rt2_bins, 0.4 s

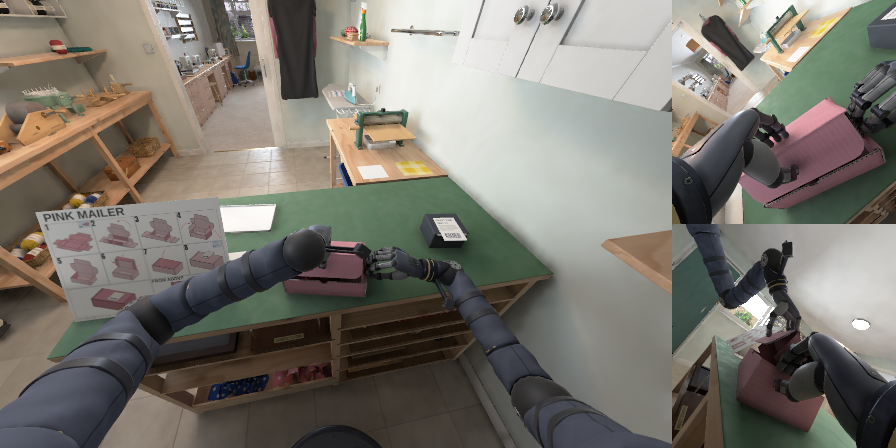R 511 -127 70, 12 86 -50, 8 49 87, 13, tips 15 33 125, 21 59 125, 4 62 126, -12 60 122, -27 63 109. L 525 6 142, 18 -2 -98, -98 11 -18, 45, tips 15 -17 124, 21 -75 125, 4 -78 125, -12 -74 121, -27 -76 109. Base. Head -3 42. Camera 131 -4 605, 74 -4 -67, -5 -100 0

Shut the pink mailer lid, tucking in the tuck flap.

0 128 128 128 128 128 128 254 128 128 128 128 129 128 128 126 127 128 128 128 128 128 128 125 128 118 123 90 128 152 128 128 128 128 128 128 128 128 128 128 128 128 128 128 128 128 128 128 128 128
